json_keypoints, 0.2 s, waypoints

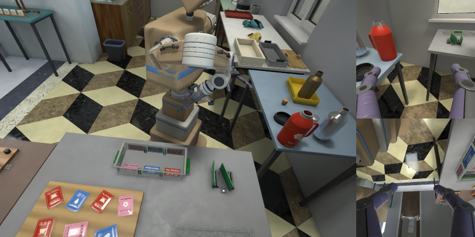R 142 -292 989, -64 -10 -77, 15 -99 0, 67, tips 0 -42 146, 0 42 146. L 362 53 948, 66 -70 -26, -73 -68 0, 126, tips 0 74 146, 0 -74 146. Base. Camera 393 -910 1552, -28 65 -71, 89 44 6
{"right": {"points": [218.3, -280.6, 1080.6, 135.3, -249.0, 988.8, 148.5, -335.4, 988.8], "thumb": [0.0, -42.1, 145.9], "index": [0.0, 41.9, 146.2]}, "left": {"points": [282.5, 137.9, 979.1, 308.4, 3.4, 947.9, 415.0, 103.4, 947.8], "thumb": [0.0, 74.5, 145.9], "index": [0.0, -74.4, 146.2]}, "base": [0.0, 0.0, 0.000]}

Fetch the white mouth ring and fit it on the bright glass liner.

{"right": {"points": [219.2, -280.4, 1080.5, 136.2, -248.5, 988.8, 149.4, -335.2, 988.7], "thumb": [0.0, -42.2, 145.8], "index": [0.0, 42.0, 146.1]}, "left": {"points": [283.0, 137.6, 979.0, 309.0, 3.1, 947.6, 415.5, 103.1, 947.5], "index": [0.0, -74.4, 146.1]}, "base": [-119.9, -27.6, -0.075]}
